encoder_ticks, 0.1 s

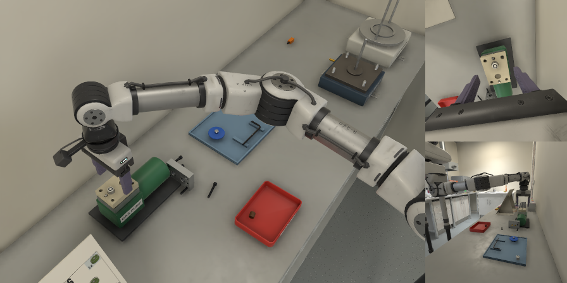R joints 12 95 -84 65 92 -98 -33, 839 218 145, -2 0 -100, 100 -7 -2, 75. Torso joints 608. Base. Camera 379 533 866, 36 -55 -75, -82 -57 3
2189,3124,1093,2783,3098,931,1669,75,608,0,0,2048

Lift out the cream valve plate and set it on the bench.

2191,3124,1093,2787,3096,933,1673,75,608,0,0,2048
